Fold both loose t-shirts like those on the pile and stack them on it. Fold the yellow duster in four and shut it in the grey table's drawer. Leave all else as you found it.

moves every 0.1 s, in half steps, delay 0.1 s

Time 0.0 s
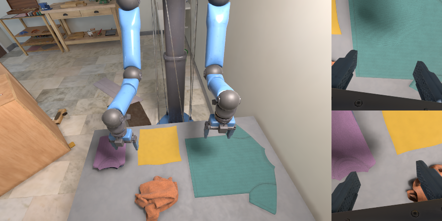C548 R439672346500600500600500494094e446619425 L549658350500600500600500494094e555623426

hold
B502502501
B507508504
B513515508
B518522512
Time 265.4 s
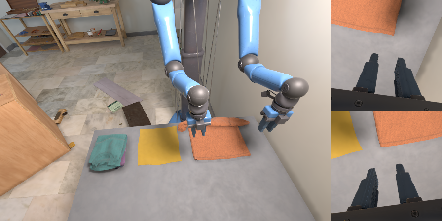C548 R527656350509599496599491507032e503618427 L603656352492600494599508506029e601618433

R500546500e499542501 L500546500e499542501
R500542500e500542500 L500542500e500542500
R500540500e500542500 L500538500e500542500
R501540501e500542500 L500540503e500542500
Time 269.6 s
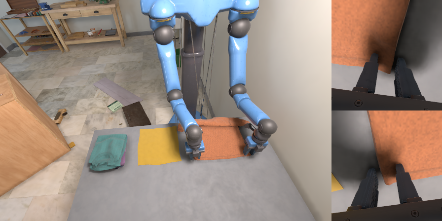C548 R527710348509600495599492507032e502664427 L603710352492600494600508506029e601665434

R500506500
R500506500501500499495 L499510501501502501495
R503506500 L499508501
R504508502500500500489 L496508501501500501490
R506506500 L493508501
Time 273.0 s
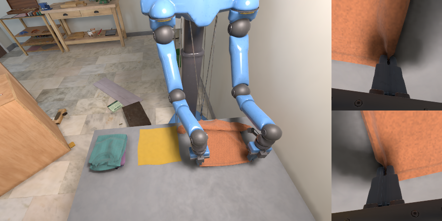C548 R531706339509599496599491507003e505656418 L601706342492600495600509505002e601657424

B503500500
B508500500
B514501500
B519501500
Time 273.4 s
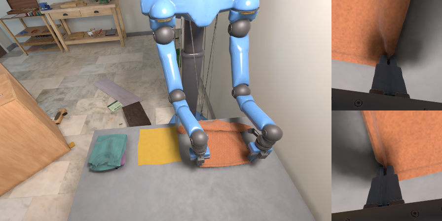C548 R532706336509599495599491507003e506656415 L601706340492600495600509505002e601657421

B524500500
L500502497 B527500500
B529501500
B529501500
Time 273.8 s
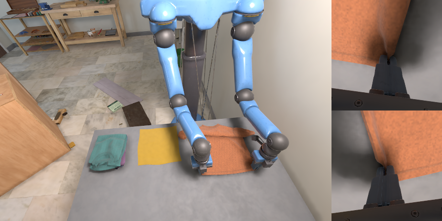C548 R533706322509599496599491507003e507656403 L602706326492600495600508505002e602657410

B529500500
B527500500
B524500500
B520501500
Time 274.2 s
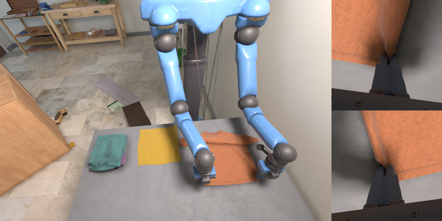C548 R534707312509599496599491507003e508656392 L603707316492600495600509505002e603657398

B516501500
B510500500
B504500500
hold
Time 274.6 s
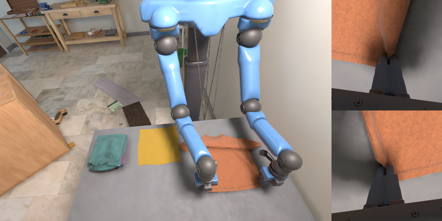C548 R534707307509599496599491507003e508656387 L604707311492600495599509505002e604657393

hold
hold
hold
hold
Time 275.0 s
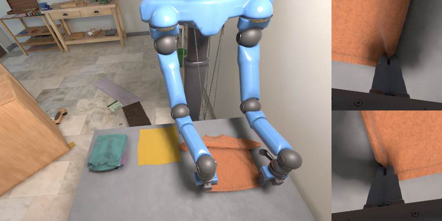C548 R534706308509599496599491507003e508656387 L603706311492600495600509505002e604657393

hold
hold
hold
R500496500500500497500 L497492500497498494500
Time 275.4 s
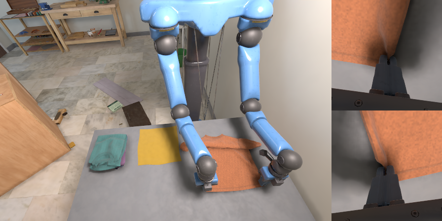C548 R534706308509599496599491507003e508656387 L603706311492600495600509505002e604657393

R500496500502500493500 L494486500496498490500
R497496500502500487500 L487482501495498483500
R497496500502500485500 L480478502493496477500
R499498501502500485500 L474476501493494474500
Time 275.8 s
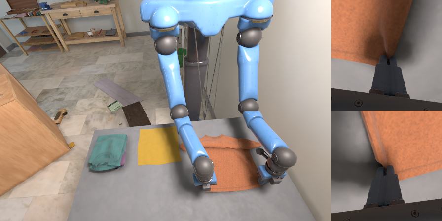C548 R534706307517598497598483506003e506657387 L601703311504600491600497507002e599659395

R499498501502500485500 L472478498494496476500
R501500501502500485500 L469484498494496476500
R500500500502500485500 L467488500493494474500
R500500500502500485500 L465494500493496474500
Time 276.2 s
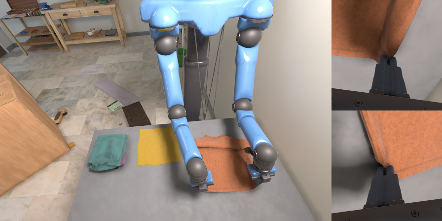C548 R534706308529596499596472506003e503657387 L594699311523596487597478512002e592659396

R500498500502500485500 L465498500491496475500
R500498500502498485500 L465502500491496475500
R500498500502498485500 L465506500494496476500
R500500500504500483500 L467512500494496476500
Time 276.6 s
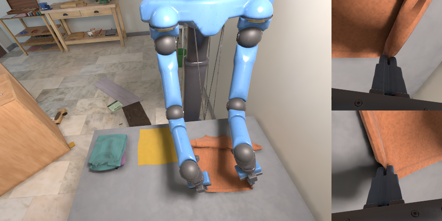C548 R534705308540592501592460506003e500657386 L586699310541589483591461516002e584658396

R500500500502500485500 L472516498491496475500
R500500500502500490500 L476522500491496475500
R499500501502500496500 L479522500493496477500
L484518501494496481500
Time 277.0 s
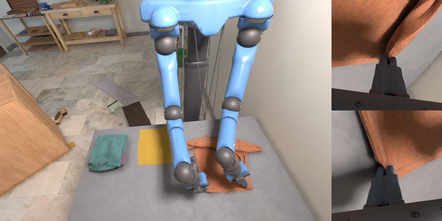C548 R534706307547588503588453505003e499657385 L581704310558579480581446521002e577656396

L490512501496498487500
R501500501 L496506501499500493500
hold
hold
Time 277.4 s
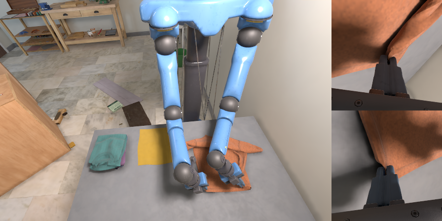C548 R534706308547588503588453505003e499657385 L580706310563575479578441523002e575655395

hold
L508494503500498500526
L514490504
L511492503
hold
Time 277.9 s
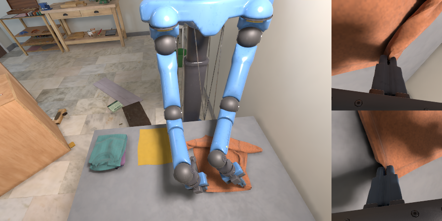C548 R534706308547588503588453505003e499657385 L581704311563575480578442524009e576656396

hold
hold
hold
hold
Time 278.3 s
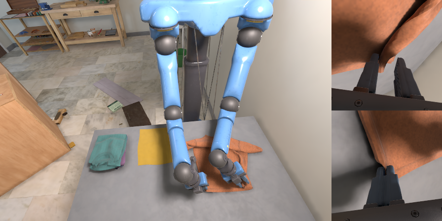C548 R534706308547588503588453505003e499657385 L582704311563575480578441524028e576656396

hold
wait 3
L483486502
L468472507499500501500
L472458514495504507500
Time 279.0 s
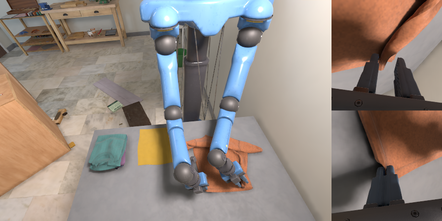C548 R534706307547588503588453505003e499657385 L578701311563575479578442524028e575655396

L488450519494506514500
L509448525493508519500
L525450528492510524500
L535462533490512525500
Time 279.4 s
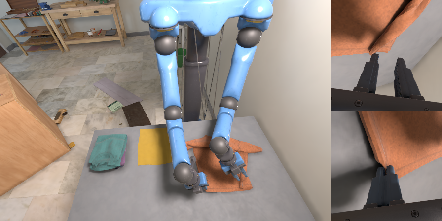C548 R534706308547588503588453505003e499657385 L580689317547583470588457521028e580663404

L539474537492512524500
L542484540492510521500
L545490541492508521500
L550494544493508519500
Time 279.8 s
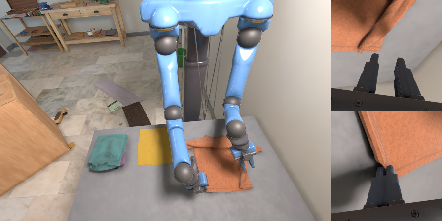C548 R534706308547588503588453505003e499657385 L587686325532587462595472517028e589671416

L557494546493508519500
L563494549493508519500
L567496553492508518500
L569498556492508518500
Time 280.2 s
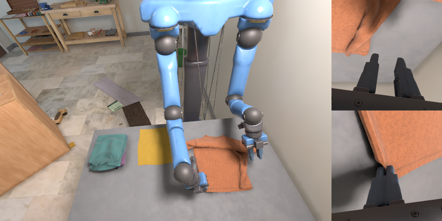C548 R534706308547588503588453505003e499657385 L601685336517588455599487511028e598676430

L572498556492508518500
L561498547495508515500
L545498535497506511500
L523498517
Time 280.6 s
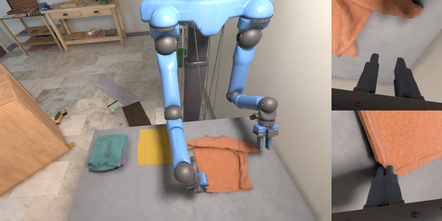C548 R534706308547588503588453505003e499657385 L614684347503587450600500506028e602679441

L507500505
hold
hold
hold
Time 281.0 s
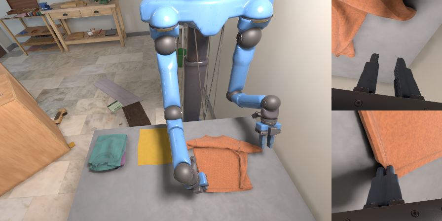C548 R534706308547588503588453505003e499657385 L615685347503587450600500506028e602679442

hold
R503494500497502505500
R506488500495504512500
R510484502493504519500 L500500500499500501500
R514480501490504525500
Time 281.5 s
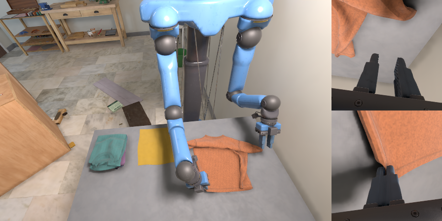C548 R535704308541591500591459505003e501658387 L615685347503587450600500506028e602679442

R518480502489506526500
R521482503489506526500
R523484501489506529500
R524486500489506529500
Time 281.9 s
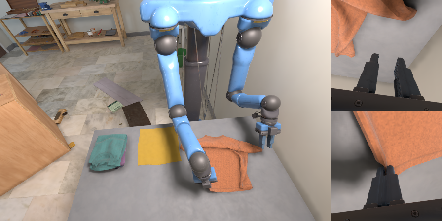C548 R539700308522597490598479504003e508659390 L615685347503586450600500506028e602679442

R527490500489506526500
R528492502489506526500
R530494503489506529500
R530498503489506529500
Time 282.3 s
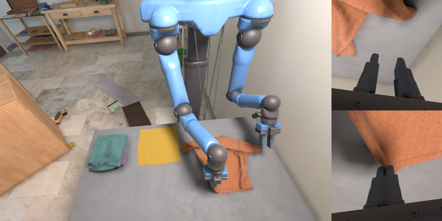C548 R545698308500598481600500500003e516658392 L615685347503586450600500506028e602679442

R528502502490506528500
R528506502490506528500
R528508502489506526500
R524510503489506526500
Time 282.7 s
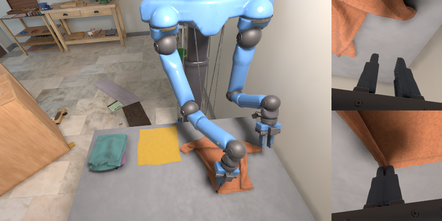C548 R551699309478594474598521494003e525655393 L615685347503586450600500506028e602679442

R523512501487506528500
R521516503489506529500
R520518501490506528500
R517518501489506526500
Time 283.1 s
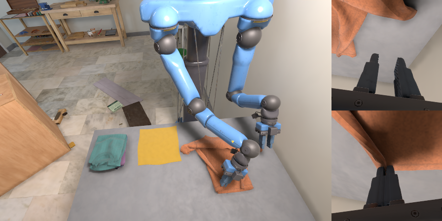C548 R556703309455583467589542486003e534649392 L615685347503586450600500506028e602679442

R511514501490504522500
R507510502494502514500
R503504503497500505500
R500502500499500501500
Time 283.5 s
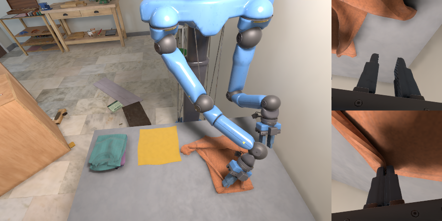C548 R558705309445575463584552482003e539644390 L615685347503586450600500506028e602679442

hold
hold
hold
hold
R491494502500500500525
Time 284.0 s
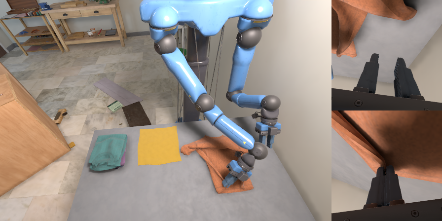C548 R558705309445575463584552481003e540644390 L615685347503586450600500506028e602679442

R486490505
R487492504
hold
hold
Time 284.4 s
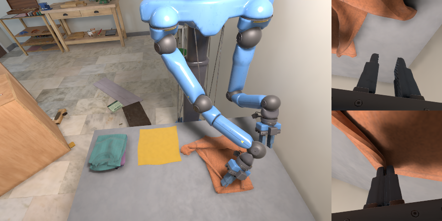C548 R556704310445575463584552482011e537647392 L615685347503586450600500506028e602679442

hold
hold
hold
hold
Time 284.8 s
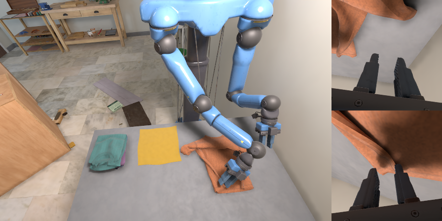C548 R556704310445575463584552481028e537647392 L615685347503586450600500506028e602679442

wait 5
R518486508
R532470514
R523458520499496493500
R506452522499494487500
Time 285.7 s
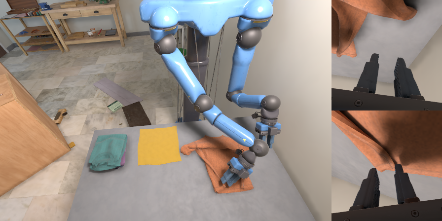C548 R560699311446576463584551482028e538648394 L615685347503586450600500506028e602679442

R486452523498492483500
R470454524497488479500
R460460528497488476500
R456472534497488476500
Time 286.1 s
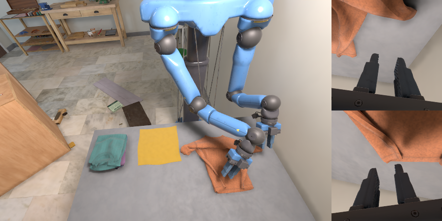C548 R557689317461582458592537488028e528660402 L615685347503586450600500506028e602679442

R450484543497486476500
R442490549496486474500
R438492556496488474500
R430494563497488476500
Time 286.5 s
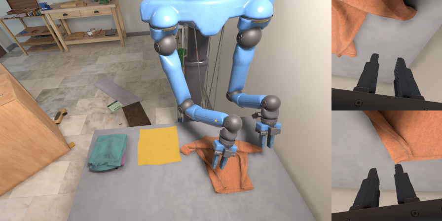C548 R545685326483586452598518497028e513672415 L615685347502586450600500506028e602679442

R430496563497488476500
R442498552498490480500
R458500537499494487500
R479502519
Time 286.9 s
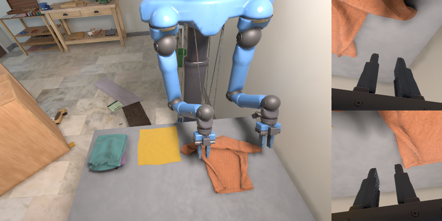C548 R532684339501587450600502505028e501677429 L614684347503586450600500506028e602679442

hold
R499500499500500500500
hold
hold
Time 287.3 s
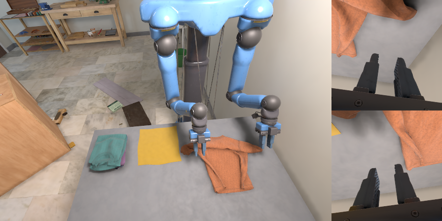C548 R530685340503587450600500506028e500678429 L615685347503586450600500506028e602679442

hold
hold
hold
R500502500
hold
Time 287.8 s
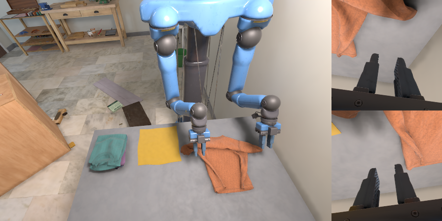C548 R530685340502587450600500506028e500678430 L615685347503586450600500506028e602679442

R499500501
hold
hold
R500494500 L500494500
R500480500e501482499 L500480500e500482497
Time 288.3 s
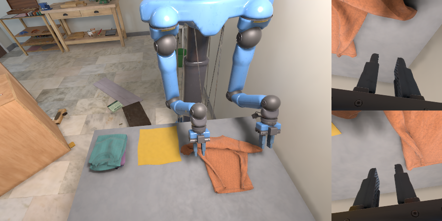C548 R530684340502587450600500506028e500678429 L615684347503586450600500506028e602679442

R500464500e501464499 L500464500e500464500
R500452500e500456497 L500452500e500456497
R501452501e502458496 L500450503e500458494
R500454500e502460496 L501454501e500460497
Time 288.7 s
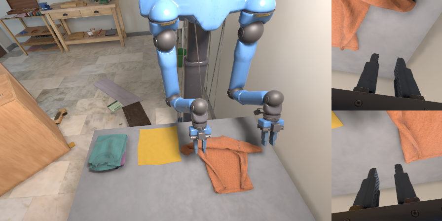C548 R530675340502587450600500506028e500669429 L615674347503586450600500506028e602670441

R500458500e501460499 L500460500e500460500
R500462500e500460500 L500462500e500460500
R500462500e500460500 L500462500e500460500
R500464500e499460501 L500464500e500460503
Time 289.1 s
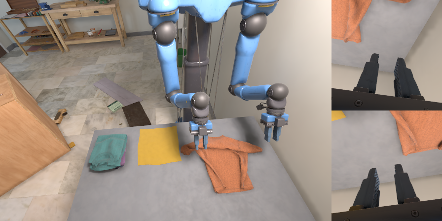C548 R530666340502587450600500506028e500660429 L615666347503586450600500506028e602661441

R500474500e497462508 L500476500e498462510
L499492501
hold
L500498500
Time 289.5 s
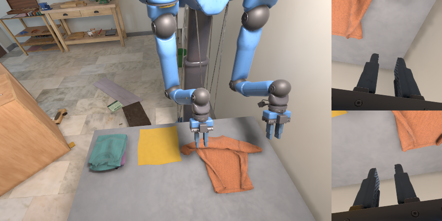C548 R530663340502587450600500506028e500656430 L615663347503586450600500506028e602657442

hold
hold
B498500500
B488500500
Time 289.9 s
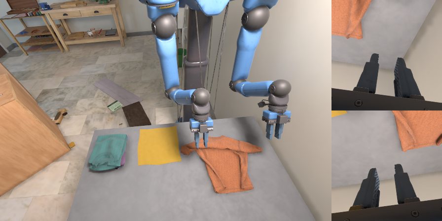C548 R530663340502587450600500506028e500656430 L615663347503586450600500506028e602657442

B472501500
B458501499
B453501499
B456501500
